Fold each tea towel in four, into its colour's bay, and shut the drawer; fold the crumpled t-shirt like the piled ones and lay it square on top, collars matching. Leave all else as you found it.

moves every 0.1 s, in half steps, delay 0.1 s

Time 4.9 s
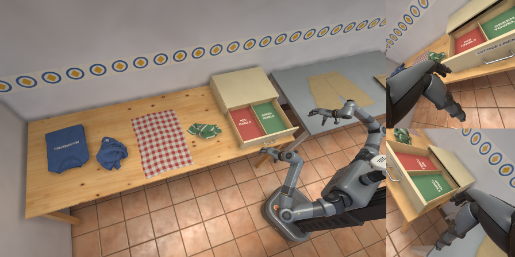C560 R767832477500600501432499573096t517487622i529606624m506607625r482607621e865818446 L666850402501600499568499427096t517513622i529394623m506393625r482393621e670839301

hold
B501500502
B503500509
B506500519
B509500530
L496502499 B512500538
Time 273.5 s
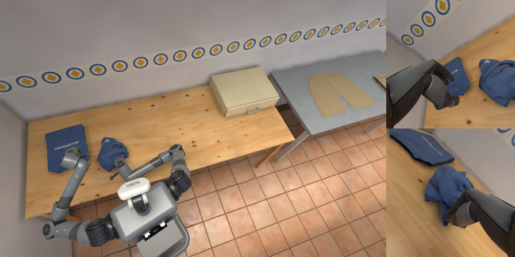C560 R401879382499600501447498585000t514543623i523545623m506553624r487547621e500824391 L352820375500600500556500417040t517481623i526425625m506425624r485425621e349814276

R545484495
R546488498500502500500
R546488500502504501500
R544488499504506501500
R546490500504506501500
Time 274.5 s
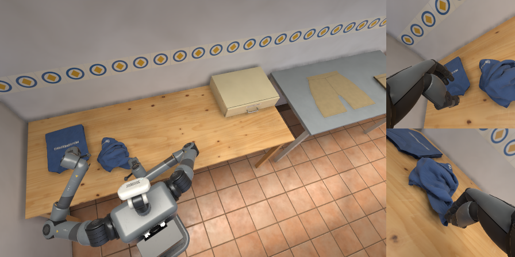C560 R426872382497600506452493588000t514543623i523545623m506553624r487547621e522819393 L352820375500600500556500417040t517481623i526425625m506425624r485425621e349814276

R530500506
R516500502502502501500
hold
hold
hold
hold
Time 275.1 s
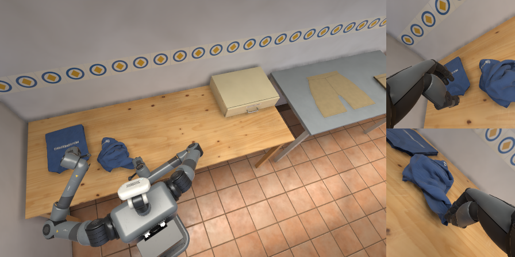C560 R431872383496600507455492589000t514543623i523545623m506553624r487547621e528817392 L352820375500600500556500417040t517481623i526425625m506425624r485425621e349814276

hold
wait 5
R498486506
R495468511502498501500
R492450516504498501500e498474516
R490440522504498501500
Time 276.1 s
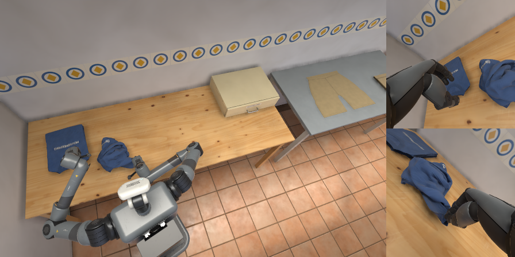C560 R430868385496600508454491588000t514543623i523545623m506553624r487547621e528816392 L352820375500600500556500417040t517481623i526425625m506425624r485425621e349814276

R489436524504496501500
R489436524503496503500
R489436526503498503500
R491436527506498502500
R492436529506498502500e500462515
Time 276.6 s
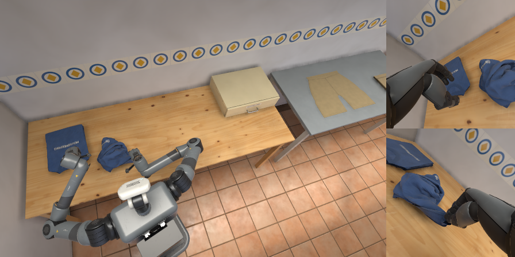C560 R427851392494599511452487587000t514543623i523545623m506553624r487547621e528808396 L352820375500600500556500417040t517481623i526425625m506425624r485425621e349814276

R494438530505498503500
R494438531507496504500
R494438531507496504500
R495438534507496504500
R498438532507498504500
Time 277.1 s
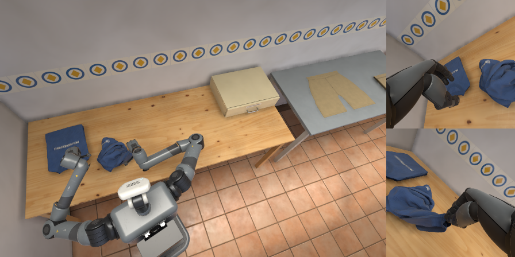C560 R425833400490598517450481584000t514543623i523545623m506553624r487547621e529799399 L352820375500600500556500417040t517481623i526425625m506425624r485425621e349814276

R498438531507498504500e514464504
R499438529507496504500e510458503
R501438527507498504500
R504436524509500505500
R505434522509500506500
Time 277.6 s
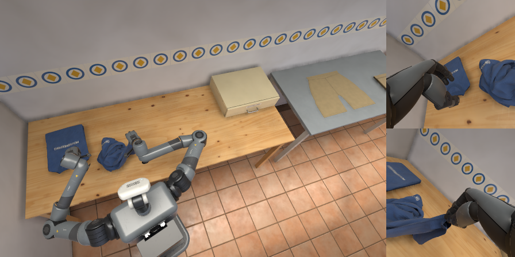C560 R425817408486596523449473582000t514543623i523545623m506553624r487547621e532790399 L352820375500600500556500417040t517481623i526425625m506425624r485425621e349814276

R507436520509500506500
R511436522511500505500
R511434520511500505500e517480492
R513432520509500506500e517486492 Le500498500
R516436519509500506500e519486493
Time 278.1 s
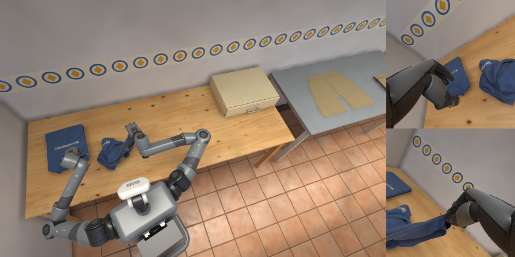C560 R427798414481593531450464579000t514543623i523545623m506553624r487547621e536783398 L352820375500600500556500417040t517481623i526425625m506425624r485425621e349814276

R515448514509500505500e517486492
R510458509507500504500
R505478503
hold
hold
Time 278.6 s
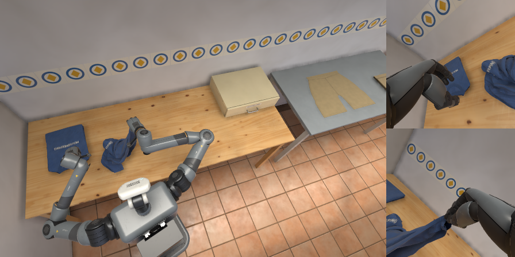C560 R430788417478591536451458577000t514543623i523545623m506553624r487547621e540779396 L352820375500600500556500417040t517481623i526425625m506425624r485425621e349814276

hold
hold
hold
hold
hold
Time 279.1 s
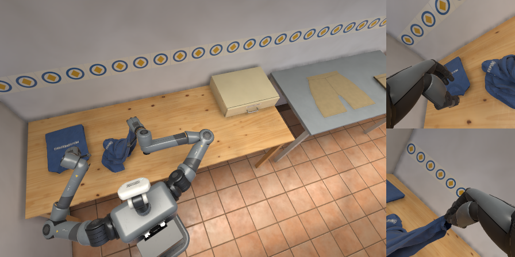C560 R430788417478591536452458577000t514543623i523545623m506553624r487547621e540779396 L352820375500600500556500417040t517481623i526425625m506425624r485425621e349814276

hold
hold
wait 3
L504512509500506500500t500498500i500502500m500502500r500502500
L506526518500514500500t500495500i500503500m500501500
L509540529500522500500t500499500i500502500m500501500
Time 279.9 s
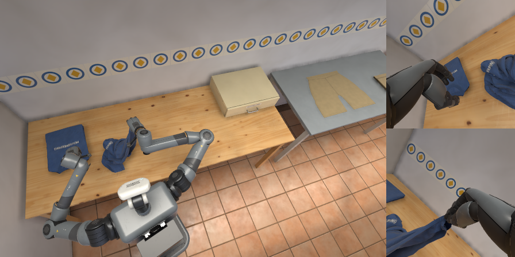C560 R430788417478591536452458577000t514543623i523545623m506553624r487547621e540779396 L352822376500600500553500415038t517480623i526426625m506426624r485425621e349814276

L511548536500526500500t500495500i500503500m500501500
L514552539500528500500t500501500i500499500
L515552537502528501500i500499500
L515552537502528499500i500499500
L515552537501528498500
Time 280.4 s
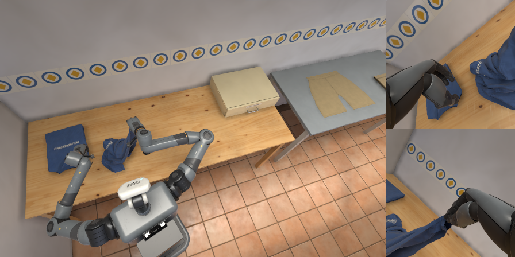C560 R430788417478591536452458577000t514543623i523545623m506553624r487547621e540779396 L356835386500600500531500405035t517478623i526427625m506427624r485426621e351818278

L518550540500528500500
L520550541502526501500
L522550543502524501500
L522550543502524501500
L521550539502524501500
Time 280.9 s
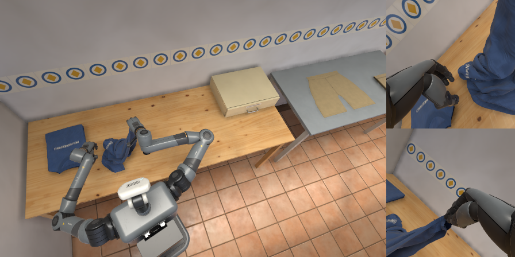C560 R430788417478591536452458577000t514543623i523545623m506553624r487547621e540779396 L361849397500600500507500400036t517479623i526427625m506427624r485426621e354821285

L518552534502524501500
L514554524502520501500
L510558515500514500500
L508562508500508500500
L505562505
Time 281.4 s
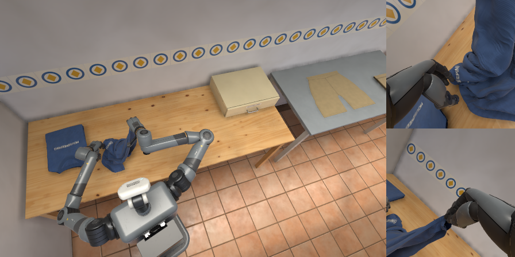C560 R430788417478591536452458577000t514543623i523545623m506553624r487547621e540779396 L365864404500600500488500401036t517479623i526427625m506427624r485426621e358823291

L503554503
L502542501
L500522500
hold
hold
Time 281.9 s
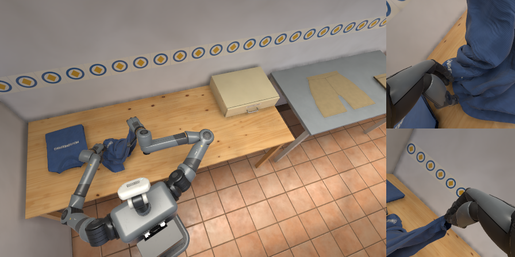C560 R430788417478591536452458577000t514543623i523545623m506553624r487547621e540779396 L366875405500600501488500401036t517479623i526427625m506427624r485426621e361827291

hold
hold
hold
L501500498
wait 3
L498512499
L496528501
L494534498
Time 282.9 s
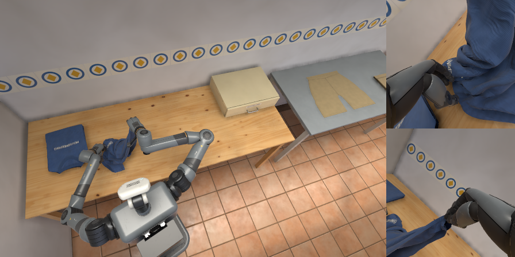C560 R430788417478591536452458577000t514543623i523545623m506553624r487547621e540779396 L365876405500600501488501401036t517479623i526427625m506427624r485426621e361827291

L494534498
L496534501
L498530501
L498518499
hold
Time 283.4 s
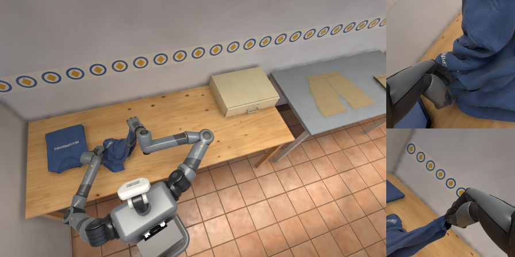C560 R430788417478591536452458577000t514543623i523545623m506553624r487547621e540779396 L364885405500600501488501401036t517479623i526427625m506427624r485426621e363829292

hold
hold
L500506500
L500518500
L500524500
L500518500
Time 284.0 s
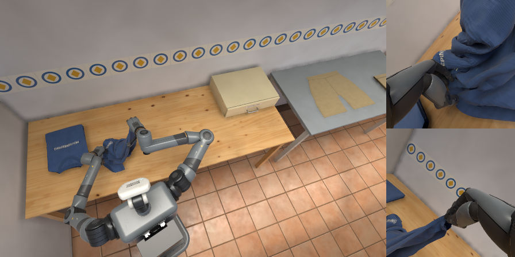C560 R430788417478591536452458577000t514543623i523545623m506553624r487547621e540779396 L364887405500600501488501401036t517479623i526427625m506427624r485426621e364830292

L500510500
L500506500
L501508498
hold
Lt500501500
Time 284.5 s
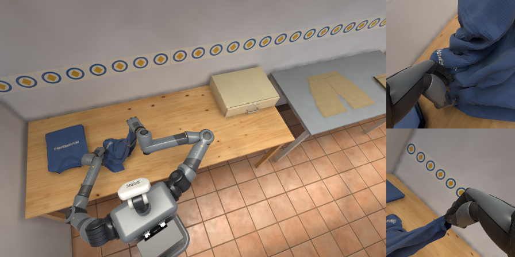C560 R430788417478591536452458577000t514543623i523545623m506553624r487547621e540779396 L364890405500600501488501401035t517479623i526428624m506427624r485426621e365831292

hold
L501508498i500499500
hold
Lt500501501
Li500498501
hold
Lt500496500i500503501m500504501r500505500
Lt500494499i500505500
Lt500494500i499506500m500505500r500505500
L501508498498500499500t500495500i499507500m500506500r500505500
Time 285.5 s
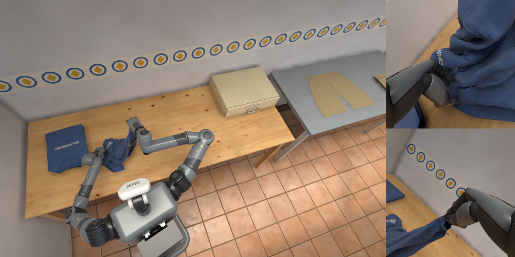C560 R430788417478591536452458577000t514543623i523545623m506553624r487547621e540779396 L364890405500600502488502401031t517477624i526429625m506430625r485430621e365831292

Lt500496500m500506500r500505500
Lt500495500i499507500m500505500r500505500
L499510496t500495499i499508499m500506499r500505500
Lt500495500i499509499m500506500r500505500
Lt500495500i500503499m500505500r500505500
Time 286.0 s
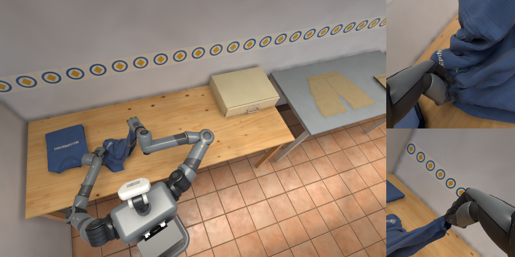C560 R430788417478591536452458577000t514543623i523545623m506553624r487547621e540779396 L364889405500600502488502401018t517471624i525435626m506437625r486437621e365831292

Lm500505500r500505500
Lt500494500m500506500r500505500
Lt500493500m500506500r500505500
L499508498t500493500m500506500r500506500
Lt501492499m500507499r500506500
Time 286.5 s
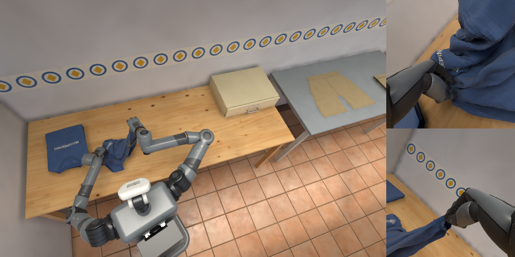C560 R430788417478591536452458577000t514543623i523545623m506553624r487547621e540779396 L364890405500600502488502401009t516466624i525437625m506445626r487445621e365831292

Lt501491499m500507499r501506500
Lt501491499m500503499
Lt501492498i500503499m500504498r500500499
Lt502478492i499511497m500509496r500500499
Lt504466483i499518493m500513493
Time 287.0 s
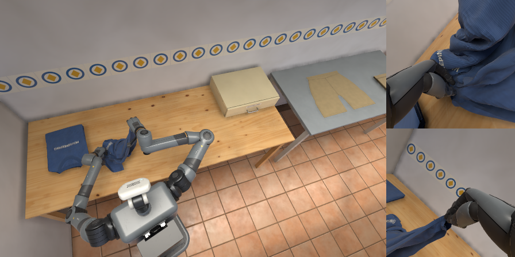C560 R430788417478591536452458577000t514543623i523545623m506553624r487547621e540779396 L364889405500600502488502401002t517461625i525438625m506447626r487452621e365831292

Lt505462479i498519492m500515492
hold
Lt506464480
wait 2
L499498496
L498484493
L497468495
